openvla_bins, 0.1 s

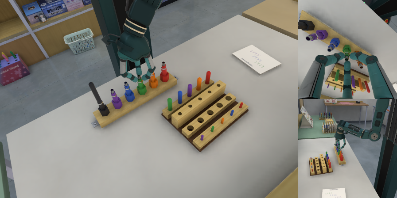R -31 -77 642, 11 63 77, 80 -52 31, 17, tips 0 -18 152, 14 8 152, -14 8 151. Camera 546, -11 -63 -77

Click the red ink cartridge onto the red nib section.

128 128 127 128 128 128 36 128 128 128 128 128 128 128 128 128
